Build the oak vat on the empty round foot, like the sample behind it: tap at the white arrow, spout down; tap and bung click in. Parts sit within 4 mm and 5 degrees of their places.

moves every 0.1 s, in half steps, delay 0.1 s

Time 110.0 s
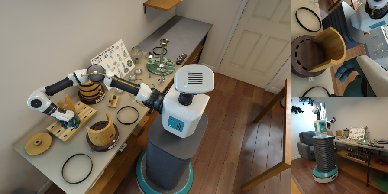C548 R396702374502596472598504520034t515522625i524571626m506571625r490540566l478539560e435646422

R504468501e500460494
R504482499e498478492
R502494499
R502502501
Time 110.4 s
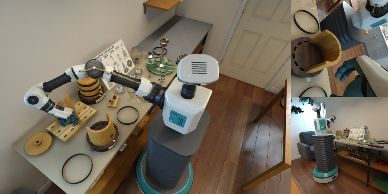C548 R397697373502596473598504520034t515522625i524571626m506571625r490540566l478539560e435640421

hold
hold
hold
B502500492
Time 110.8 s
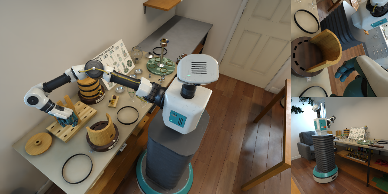C548 R396698373502596472598504520034t515522625i524571626m506571625r490540566l478539560e435640421

B506501477
B510502459
B514502444
B517502434
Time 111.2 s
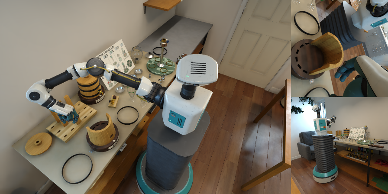C548 R395697381500596472599504514034t515522625i524571626m506571625r490540566l478539560e437640426

B518503430
B517503432
B516502439
B513501451
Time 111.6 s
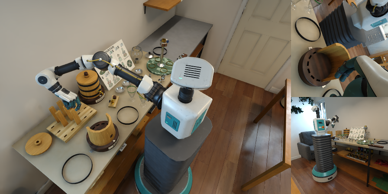C548 R393697408494596473600504493034t515522625i524571626m506571625r490540566l478539560e444640445

B508501467
hold
hold
hold
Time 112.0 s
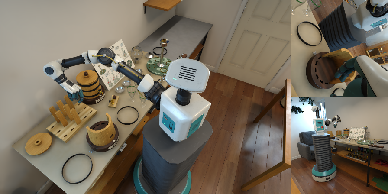C548 R394698419492596473599504485034t515522625i524571626m506571625r490540566l478539560e447640450

hold
hold
hold
hold
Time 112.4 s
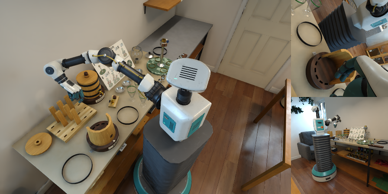C548 R394697418492596474599504485034t515522625i524571626m506571625r490540566l478539560e447640449

hold
R494510502496510499500
R482526503489520499500
R466546504482532497500
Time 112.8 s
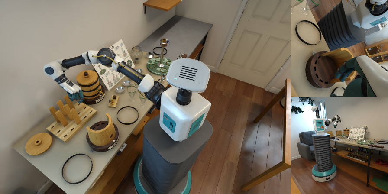C548 R393699418491596472598503481034t515522625i524571626m506571625r490540566l478539560e447641449

R457556504480538496500
R458562506480540496500
R464558505483536499500
R476548503487526500500
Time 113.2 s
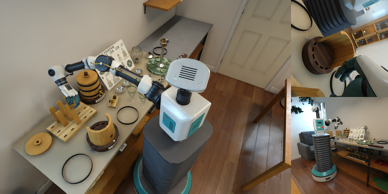C548 R384711419486592463590496457034t515522625i524571626m506571625r490540566l478539560e443650448

R490536501492516500500
R498518501
hold
hold
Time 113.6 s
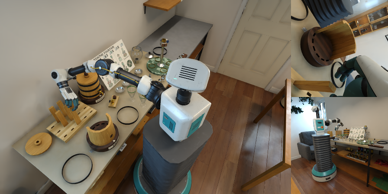C548 R380718419482590460585493448034t515522625i524571626m506571625r490540566l478539560e442656448

hold
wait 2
R508496498
hold
hold
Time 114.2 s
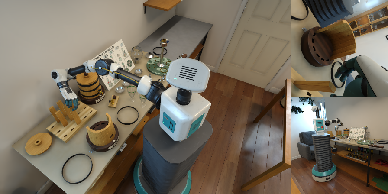C548 R380718419482590460585494448034t515522625i524571626m506571625r490540566l478539560e442656448

hold
R506512500
R506528500
R506534500
R504528499500500500500
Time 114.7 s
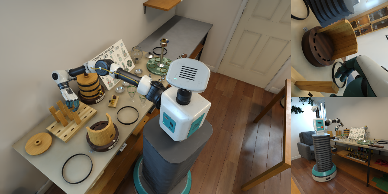C548 R381721419483590460585493448034t515522625i524571626m506571625r490540566l478539560e441657448

R504516499
R506504498
hold
hold
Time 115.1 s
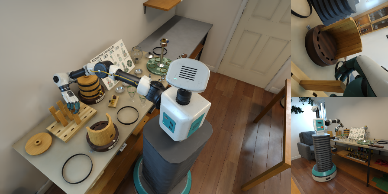C548 R380726419483590460585493448034t515522625i524571626m506571625r490540566l478539560e440659446

Rt501508500i497493500m498493500
Rt501513500i498488500m498487500
Ri498489500
hold
